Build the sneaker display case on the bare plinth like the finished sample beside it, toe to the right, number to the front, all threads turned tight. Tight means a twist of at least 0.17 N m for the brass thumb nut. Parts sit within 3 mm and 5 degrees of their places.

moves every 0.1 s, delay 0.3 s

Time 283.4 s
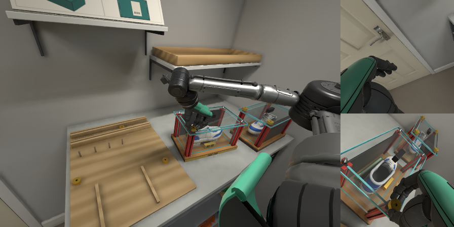C531 R530585359501600501586499552016t515532624i523562625m506563624r490543556l478542551e589535320 L384535253500600501567501425096t515512623i521394624m504394625r487393622l472396602e390542171 E458526

R501499500500508500500t503518494i498492498m500492497
R500500500500508500500t503522492i498490497m500490496
R500500500500506500500t502517494i499492497m500493497
hold
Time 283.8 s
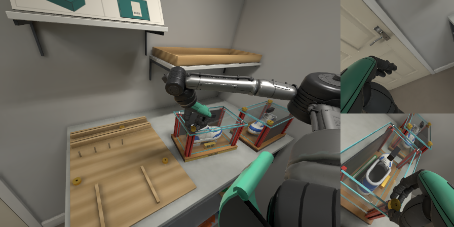C531 R529585359500600501591499542016t515531624i524562625m506563624r490543556l478542551e586531321 L384535253500600501566501425096t515512623i521394624m504394625r487393622l472396602e390543171 E458526

Rt502516495
R501499500i498493498
hold
R501499500500499500500t501510497i499496499m500496498
R501499500500497500500t500502500i500499500m500499500
R501499500500494500500t500499500i501501500m500501500
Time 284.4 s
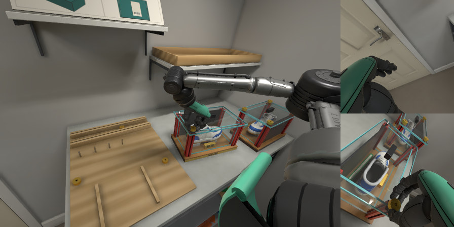C531 R529585359500600501593499536016t515531624i524562625m506563624r490543556l478542551e585530322 L384535253500600501566501425096t515512623i521394624m504394625r487393622l472396602e390543171 E458526

R501498500500488500500t500499500i500502500m500502500
R500498500500477500500t500499500i500502500m500503500
R499498500500462500500t500499500i500503500m500503500
R499498500500450500500t500499499m500502500e532554476
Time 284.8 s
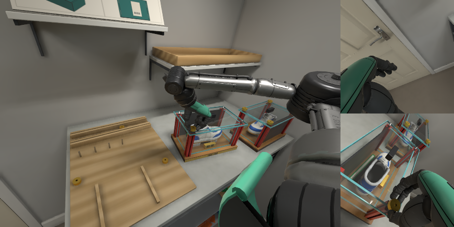C531 R530585359500600500591499541019t515529624i524563625m506564625r490543556l478542551e586531322 L384535253500600501567501425096t515512623i521394624m504394625r487393622l472396602e390543171 E458526

R500499500500445500500e533552467
R502499500500445500500t500498500i500501500r500499502l500499501e533540459
R502500500501445499500i500501500r500500503
R500498500501444500500m500501500r500500503l500499501e521534458
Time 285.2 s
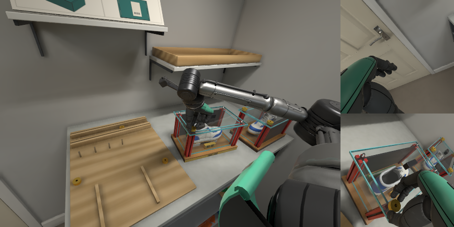C531 R529584360500600500557500582024t515528624i524566625m506567625r490543556l478542551e594545316 L384535253500600501566501425096t515512623i521394624m504394625r487393622l472396602e390543171 E458526

R499500499500443500500r500500502l500500502
R500500499500443501500
R500501499500444501500i500501500r500500502e503513485
R499500500500444501500r500500502l501500502
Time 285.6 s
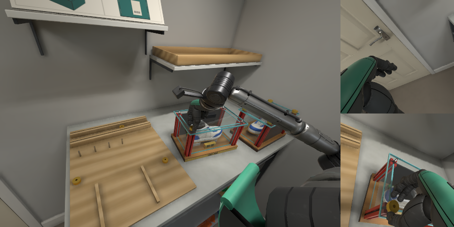C531 R529583360501600500484501599027t515526624i524567625m506567625r490543559l478541552e606559300 L384534253500600501566501425096t515512623i521394624m504394625r487393622l472396602e390543171 E458526

R498500500499444501500r500497504l501498504e495500510
R499500500499444501500t500499500i499501500r500498504
R500500500500443500500e489486527
R500500500500443500500r500500502l500500502
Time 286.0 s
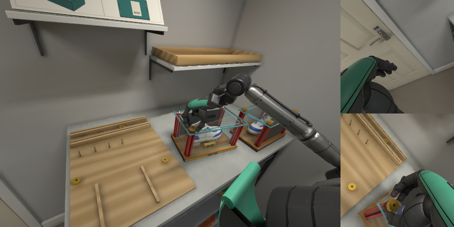C531 R529584359501600500420501560027t515526624i524568625m506568625r490542561l478541555e608565293 L384535253500600501566501425096t515512623i521394624m504394625r487393622l472396602e390543171 E458526

R500499500500444500500r500500502
R500499500500444500500l501500502
R501500499500444500500
R501500499500444500500
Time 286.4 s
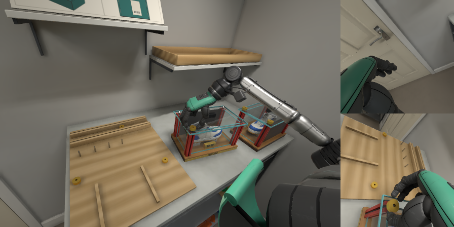C531 R529583359501600500401501486028t515525624i523568625m506568625r490540565l478539558e604559303 L384534253500600501567501425096t515512623i521394624m504394625r487393622l472396602e390542171 E458526

R500500500500444500500
R499500500500444500500
R500501500500444499500
R500502500500446499500e470480517
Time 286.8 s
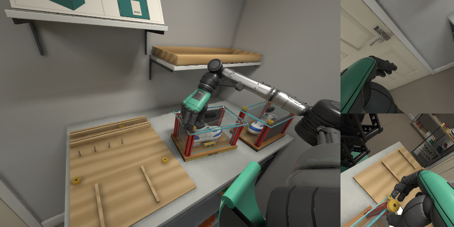C531 R530583359501600500439501421028t515525624i523568625m506568625r490540566l479539560e595545316 L384534253500600501566501425096t515512623i521394624m504394625r487393622l472396602e390542171 E458526

R500502501500450499500e472473512
R500501501500454500500e478470506
R502500500500469500500
R501500499500486500500e495490500
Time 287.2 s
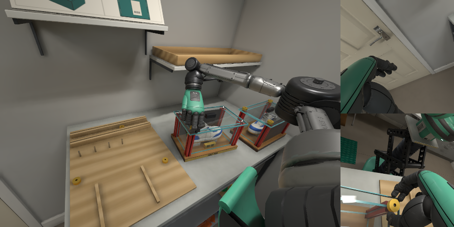C531 R530584359501600500509500400028t515525624i523568625m506568625r490540566l479539560e582535325 L384535253500600501566501425096t515512623i521394624m504394625r487393622l472396602e390543171 E458526

hold
R500500501500500500500
hold
hold
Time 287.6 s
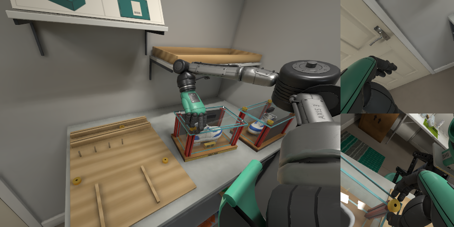C531 R530585359501600500544500410028t515525624i523568625m506568625r490540566l479539560e576527327 L384535253500600501566501425096t515512623i521394624m504394625r487393622l472396602e390542171 E458526

Rt500504500i500497500m500497500
R500499500500501499500t500509500i500491500m500491500
Rt500503500i500499500m501500500
R500499500500502500500t501510498i500496499m500496499r500500498l500500498
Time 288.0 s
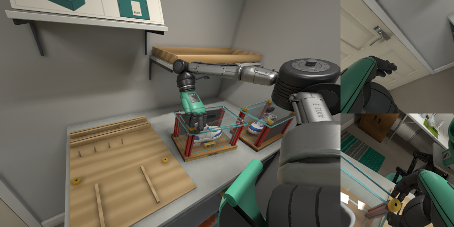C531 R530585359501600500544500410028t515525624i523568625m506568625r490540566l479539560e576526327 L384535253500600501566501425096t515512623i521394624m504394625r487393622l472396602e390542171 E458526

R500500500500506500500t502517494i499495497m500493496r500500497l500500497
R500500499500513500500t502521492i499491497m499490496l501500497e506511500
R500500499500530500500t502521493i499490498m499489496r500500497l501501497e515521497
R500500498501547501500t502516495i499492498m500491497r500500497
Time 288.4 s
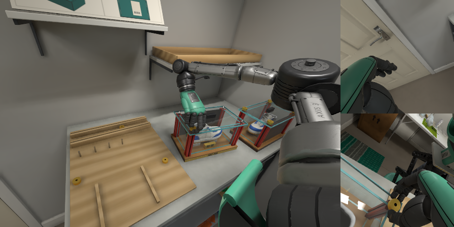C531 R530584360502600500542499409019t515531624i523564625m506565625r490540565l479539559e575526327 L384535253500600501566501425096t515512623i521394624m504394625r487393622l472396602e390542171 E458526

R500499498501557501500t502518494i498491498m500491497l500500498
R500499498500559500500t502521492i498491497m500490496r500500497l500500498
R499500499500559500500t502524491i498490497l500500498
R499500499501559501500m500490496r500501497l500501498
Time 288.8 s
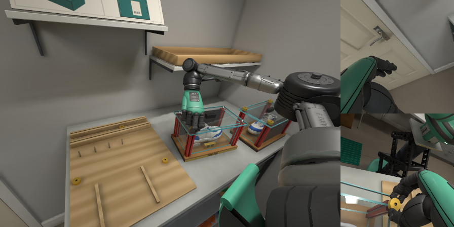C531 R530585359502600500496500400016t515532624i524562625m506563624r490540561l479540555e580533325 L384535253500600501566501425096t515512623i521394624m504394625r487393622l472396602e390542171 E458526

R499499499501559501500l500501498
R498499499501559501500
R498500500501559501500t503524491r500501498
R498500500501559501500l500501499e521532462
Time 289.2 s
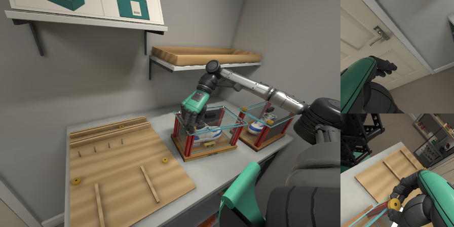C531 R530585359502600500425501434016t515532624i524562625m506562624r490541559l479540553e594544316 L384535253500600501566501425096t515512623i521394624m504394625r487393622l472396602e390543171 E458526

R498500500501559501500
R498499501501559500500e513517470
R498500501501559500500t505525491r500502499
R498500502501559500500e506501488
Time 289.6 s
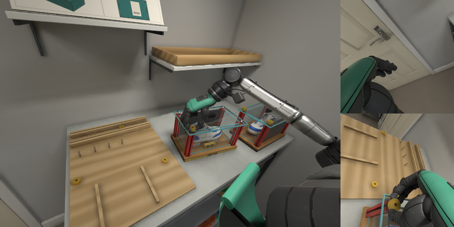C531 R529585359502600499400502508016t514531624i524561625m506562624r490542557l478541551e604557302 L384535253500600501566501425096t515512623i521394624m504394625r487393622l472396602e390543172 E458526

R498500502501559500500
R499500502501560500500t509525491e494489516
R499499502501560500500
R499499501501560500500t513525491
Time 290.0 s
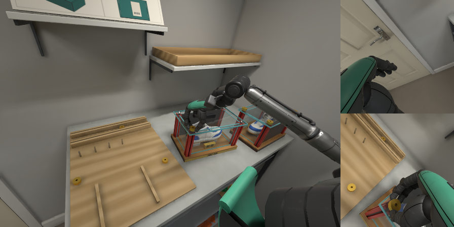C531 R529585359501600499437501578016t510531624i524561625m506563625r490543556l478542551e609561293 L384535253500600501567501425096t515512623i521394624m504394625r487393622l472396602e390542172 E458526

R499500500500493500500t515525490e500503497
L499500500
Rt518524490i497490496
hold
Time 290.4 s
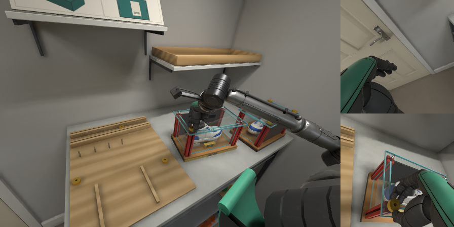C531 R529585359500600500510500600013t506533623i524561625m506562624r490543556l478542551e606555301 L384534253500600501566501425096t515512623i521394624m504394625r487393622l472396602e390543171 E458526

Rt511523491i497486495m500493497
R498500501500500500500
hold
R498500500
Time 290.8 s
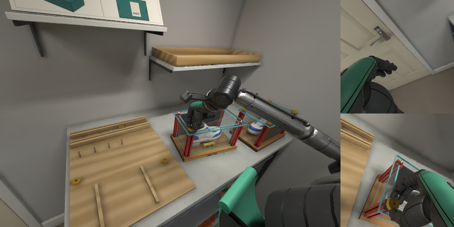C531 R529585359499600499478501597014t513533623i524563625m506560624r490543556l478542551e607559296 L384534253500600501566501425096t515512623i521394624m504394625r487393622l472396602e390543171 E458526

Rt512524490
Rt511522492i498488496m500494497
Rt505510497i499495498m500497499
R496499500t500499500i500501500m500501500
R496499500500499499500t500499500
